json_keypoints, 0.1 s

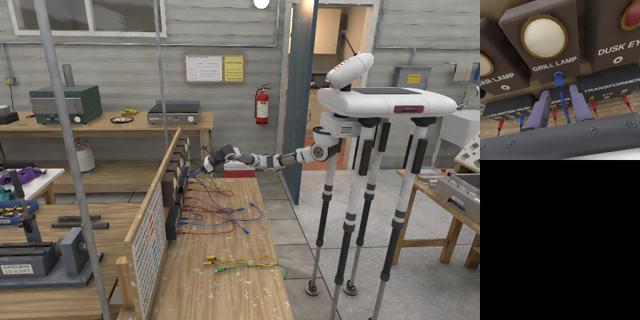R 923 -26 244, 85 -2 -53, -3 -100 -2, 32. Base. Camera 806 1383 889, -9 -92 -37, -100 9 1
{"arm": {"points": [820.9, -23.8, 308.2, 923.4, 0.6, 245.0, 921.6, -51.9, 243.7]}, "base": [0.0, 0.0, 0.000]}

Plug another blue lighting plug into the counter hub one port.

{"arm": {"points": [777.4, -12.8, 320.8, 879.7, 11.5, 257.2, 877.9, -40.9, 256.0]}, "base": [0.3, 0.0, 0.000]}
